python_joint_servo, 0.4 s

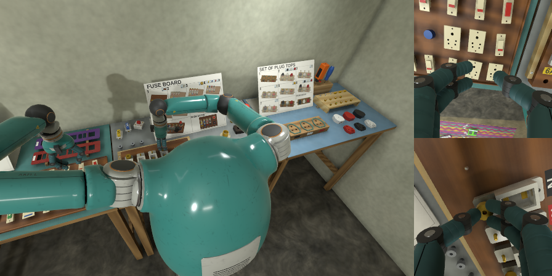R joints 83 18 -67 94 -103 96 107, 369 74 73, 1 0 -100, -96 30 -1, 5, tips 0 -11 145, 12 11 147, -12 12 147. L joints 74 116 -70 125 -74 77 -58, 297 435 173, 1 0 -100, 9 -100 0, 25, tips 0 22 145, 12 -21 146, -12 -21 146. Torso joints 485. Base. Camera -331 162 856, 63 -28 -72, -35 -93 6
right.servo_j([1.457, 0.306, -1.170, 1.638, -1.806, 1.682, 1.874])
right.gripper.move(0.005)
right.move_thumb(0.000, -0.011, 0.145)
right.move_index(0.012, 0.011, 0.147)
right.move_middle(-0.012, 0.012, 0.147)
left.servo_j([1.283, 2.017, -1.214, 2.177, -1.289, 1.351, -1.016])
left.gripper.move(0.025)
left.move_thumb(0.000, 0.022, 0.145)
left.move_index(0.012, -0.021, 0.146)
left.move_middle(-0.012, -0.021, 0.146)
torso.move(0.485)
base.move(0.000, 0.000, 0.000)

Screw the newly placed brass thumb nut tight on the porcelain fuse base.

right.servo_j([1.425, 0.296, -1.151, 1.639, -1.844, 1.704, 2.287])
right.move_index(0.012, 0.010, 0.146)
right.move_middle(-0.012, 0.010, 0.148)
left.servo_j([1.284, 2.015, -1.213, 2.173, -1.289, 1.353, -1.017])
left.move_index(0.012, -0.020, 0.146)
left.move_middle(-0.012, -0.020, 0.146)
